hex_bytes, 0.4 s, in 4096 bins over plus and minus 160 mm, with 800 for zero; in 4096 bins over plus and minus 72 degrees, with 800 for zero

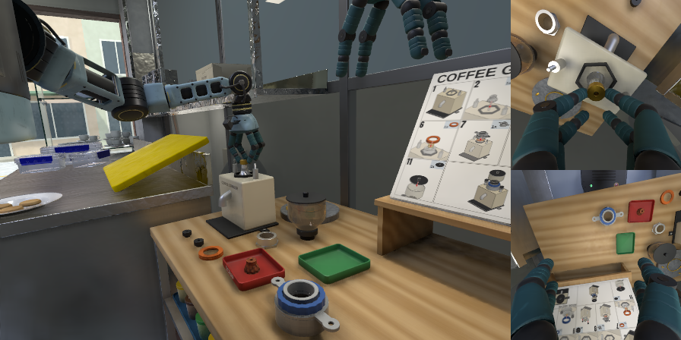R 175 -65 400, 0 100 0, -36 0 93, 112, tips 19 -66 131, 19 66 131, -19 66 131, -19 -66 131. L -32 122 879, 4 100 7, -85 0 53, 21, tips 18 19 131, 19 -19 131, -19 -18 131, -19 18 131. Base. Camera 324, -1 18 98, 100 6 0

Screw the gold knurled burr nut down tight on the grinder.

80080080080080080000080080080080080080080080080080080080083B7717F7859802C38FA78007517B180090277480090777D8006F6782800800800
